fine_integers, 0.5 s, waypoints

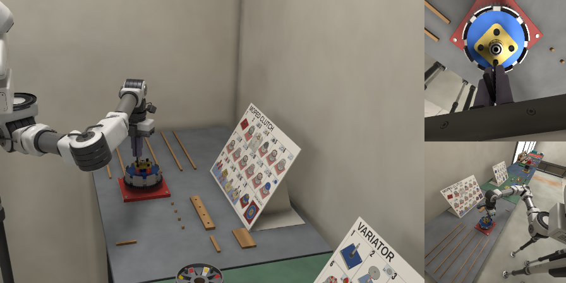R 606 13 149, 0 0 -100, 82 -58 0, 4. Base. Camera 347 -1602 903, 28 87 -40, 95 -30 3
60615,1269,14859,27900,14404,23,449,0,0,0

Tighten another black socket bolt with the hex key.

60615,1269,14859,15208,27468,54,0,57,-8,0
